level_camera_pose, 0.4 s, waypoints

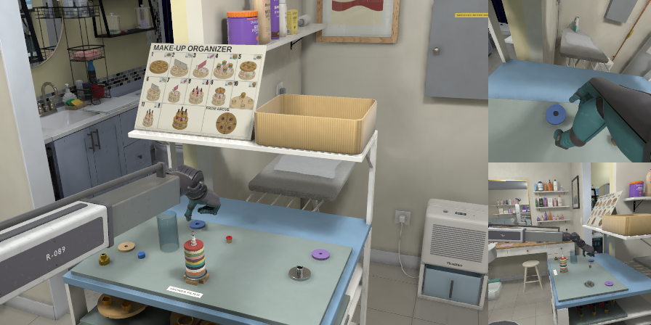R -170 702 1418, -32 91 27, 71 4 70, 38, tips 15 9 122, 15 86 123, 6 36 87, -8 31 79, -18 32 70. Base. Camera 775, -1 35 94, 100 4 0
R458675605468591527571504570038t500500500i500500500m500500500r500500500l500500500 B500500500

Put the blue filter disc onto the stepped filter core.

R455681612469591528571503570038t500499500
